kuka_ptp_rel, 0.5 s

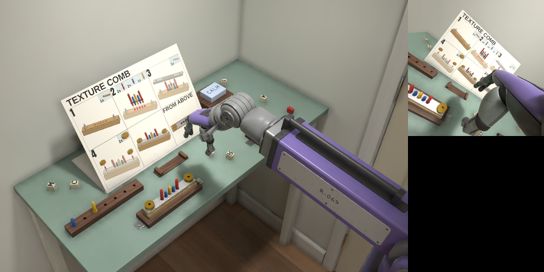R joints 9 96 10 -4 -53 7, 664 -90 168, 10 -2 -99, 97 -24 10, 70, tips 15 5 122, 24 90 123, 6 91 123, -9 31 78, -18 32 70. Torso joints 664. Base. Camera 115 638 1030, 43 -59 -68, -81 -59 0

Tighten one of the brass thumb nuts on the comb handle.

PTP_REL {A1 3.43, A2 3.07, A3 -4.4, A4 5.31, A5 0.07, A6 -8.06}
GRIP(70.4)
SET_middle({middle_x -0.4, middle_y -1.4, middle_z 0.1})
